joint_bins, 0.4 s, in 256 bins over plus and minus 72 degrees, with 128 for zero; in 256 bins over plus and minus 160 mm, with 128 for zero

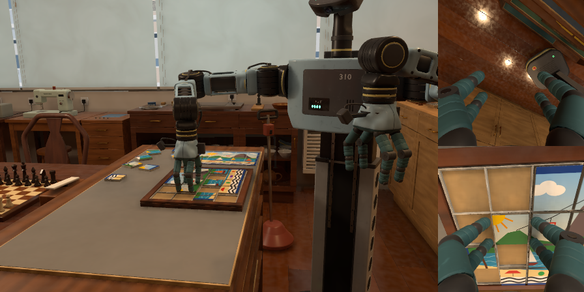R joints 85 71 -95 109 -95 81 17, 441 -321 45, 0 0 -100, -93 -36 0, 57, tips 19 -37 131, 19 36 131, -19 37 131, -19 -37 131. L joints 89 43 -75 92 -90 104 -77, 508 198 180, 0 0 -100, -59 -81 0, 75, tips 19 46 130, 19 -46 131, -19 -46 131, -19 46 131. Torso joints 707. Base. Camera 1269 332 397, -82 -53 -22, -54 84 -2

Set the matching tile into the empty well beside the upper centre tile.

130 132 130 132 129 131 127 177 128 121 128 128 136 128 128 135 128 128 121 128 128 128 128 128 128 128 128 172 128 128 128 128 128 128 128 128 128 128 128 128 128 128 128 128
